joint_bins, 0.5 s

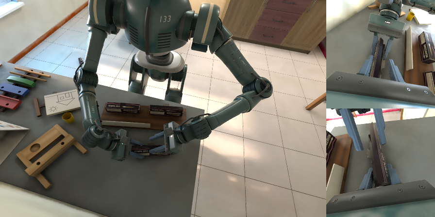R joints 48 6 -47 63 -99 78 -71, 495 70 19, -20 72 -67, 96 27 0, 37. L joints 50 54 -64 104 -83 45 -41, 477 118 72, 23 -73 -64, -96 -29 -1, 42. Torso joints 368. Base. Camera 716 186 680, -57 -10 -82, -24 97 6

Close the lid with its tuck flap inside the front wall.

128 128 128 128 128 128 128 86 126 136 131 132 133 129 124 97 128 128 128 128
